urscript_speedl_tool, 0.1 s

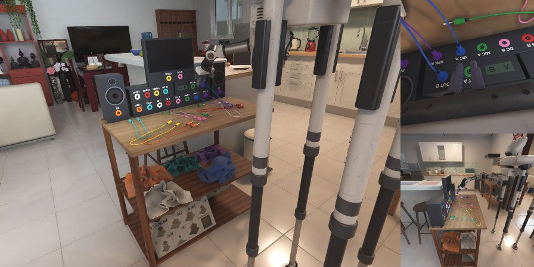R -15 260 1412, -34 82 46, -80 1 -61, 14. Base. Camera 1209, -2 39 92, 100 5 0

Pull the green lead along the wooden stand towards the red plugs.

speedl(in_tool([0.050, 0.226, 0.035, -0.08, 0.02, -0.12]), a=5)
rq_move(223)
set_base([0.000, 0.000, 0.00])
